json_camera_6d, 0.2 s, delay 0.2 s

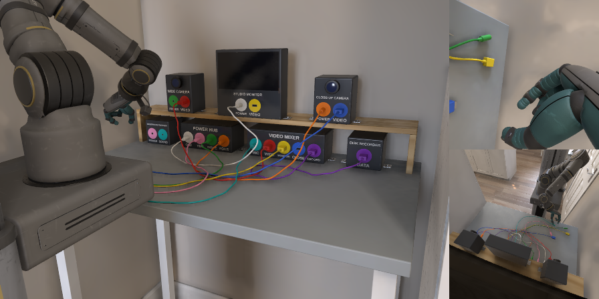R -277 -77 1032, 6 51 86, -100 6 3, 16, tips 12 19 104, 13 59 105, 5 36 62. Base. Camera 363, -3 -96 -28
{"arm": {"position": [-0.277, -0.077, 1.032], "rotation": [0.039, 0.859, -0.511, -0.998, 0.063, 0.029], "gripper": 0.016, "thumb": [0.012, 0.019, 0.104], "index": [0.013, 0.059, 0.105], "middle": [0.005, 0.036, 0.062]}, "base": [0.000, 0.000, 0.000]}

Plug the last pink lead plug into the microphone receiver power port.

{"arm": {"position": [-0.274, 0.016, 1.058], "rotation": [0.038, 0.858, -0.513, -0.998, 0.062, 0.030], "gripper": 0.017, "thumb": [0.012, 0.019, 0.104], "index": [0.013, 0.059, 0.105], "middle": [0.005, 0.037, 0.062]}, "base": [0.000, 0.000, 0.000]}
